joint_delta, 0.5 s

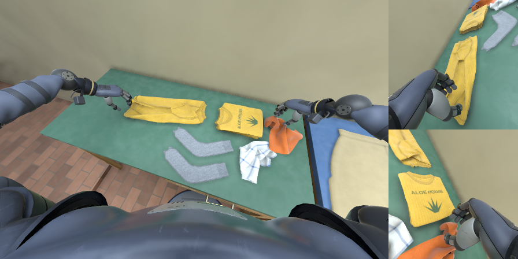R joints 52 84 -66 109 86 -38 -5, 494 -377 931, 5 3 -100, 89 46 5, 34, tips 15 22 124, 21 71 125, 4 71 125, -12 72 122, -27 74 109. L joints 74 72 -87 85 121 -52 -59, 537 376 923, 3 -5 -100, -54 84 -6, 34, tips 15 -22 124, 21 -71 125, 4 -71 125, -12 -72 122, -27 -74 109. Torso joints 712. Base. Head 3 58. Camera 119 3 1409, 53 3 -85, 5 -100 0

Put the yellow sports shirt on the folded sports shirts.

R500499500501496499504501t500500500i500500500m500500500r500499500l500500500 L499502500501501501498499t500500500i500500500m500500500r500501500l500500500 B500500382 E499500
